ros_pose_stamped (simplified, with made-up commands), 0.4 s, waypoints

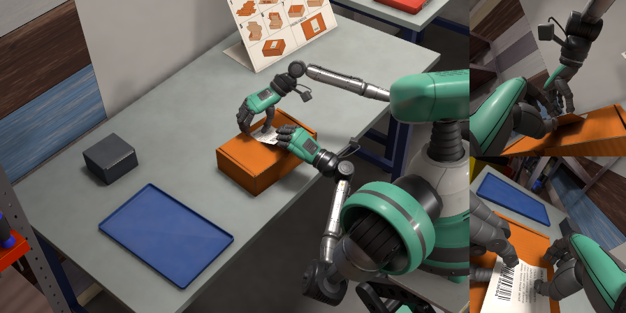R 653 2 886, 8 23 -97, 33 91 24, 38, tips 17 19 124, 21 72 125, 4 72 126, -12 73 121, -28 75 110. L 564 -19 907, 91 3 -42, -40 -22 -89, 8, tips 16 -29 125, 16 -61 125, 7 -44 74, -10 -40 65, -22 -39 60. Base. Camera -348 931 2140, 54 -46 -70, -69 -72 -6
right_pose: {position: {x: 0.6533, y: 0.0018, z: 0.8863}, orientation: {x: 0.170, y: 0.978, z: 0.120, w: 0.020}}
right_gripper: {position: 0.0379}
right_thumb: {thumb_x: 0.0174, thumb_y: 0.0194, thumb_z: 0.1244}
right_index: {index_x: 0.0210, index_y: 0.0723, index_z: 0.1253}
right_middle: {middle_x: 0.0037, middle_y: 0.0721, middle_z: 0.1256}
right_ring: {ring_x: -0.0125, ring_y: 0.0732, ring_z: 0.1213}
right_little: {little_x: -0.0278, little_y: 0.0750, little_z: 0.1095}
left_pose: {position: {x: 0.5645, y: -0.0190, z: 0.9068}, orientation: {x: -0.663, y: 0.519, z: -0.413, w: 0.348}}
left_gripper: {position: 0.0085}
left_thumb: {thumb_x: 0.0155, thumb_y: -0.0290, thumb_z: 0.1250}
left_index: {index_x: 0.0160, index_y: -0.0610, index_z: 0.1254}
left_middle: {middle_x: 0.0065, middle_y: -0.0439, middle_z: 0.0739}
left_ring: {ring_x: -0.0096, ring_y: -0.0401, ring_z: 0.0655}
left_little: {little_x: -0.0217, little_y: -0.0387, little_z: 0.0599}
base: {forward: 0.0000, left: 0.0000, turn_left: 0.000}

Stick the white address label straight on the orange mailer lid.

right_pose: {position: {x: 0.6538, y: -0.0008, z: 0.8774}, orientation: {x: 0.172, y: 0.978, z: 0.117, w: 0.019}}
right_gripper: {position: 0.0487}
right_thumb: {thumb_x: 0.0108, thumb_y: 0.0098, thumb_z: 0.1258}
right_index: {index_x: 0.0210, index_y: 0.0727, index_z: 0.1255}
right_ring: {ring_x: -0.0125, ring_y: 0.0731, ring_z: 0.1213}
right_little: {little_x: -0.0276, little_y: 0.0755, little_z: 0.1094}
left_pose: {position: {x: 0.5482, y: 0.0075, z: 0.9197}, orientation: {x: -0.665, y: 0.587, z: -0.352, w: 0.299}}
left_gripper: {position: 0.0052}
left_thumb: {thumb_x: 0.0149, thumb_y: -0.0328, thumb_z: 0.1235}
left_index: {index_x: 0.0164, index_y: -0.0605, index_z: 0.1255}
left_middle: {middle_x: 0.0065, middle_y: -0.0439, middle_z: 0.0740}
left_ring: {ring_x: -0.0096, ring_y: -0.0394, ring_z: 0.0646}
left_little: {little_x: -0.0214, little_y: -0.0391, little_z: 0.0595}
base: {forward: 0.0006, left: 0.0003, turn_left: 0.000}
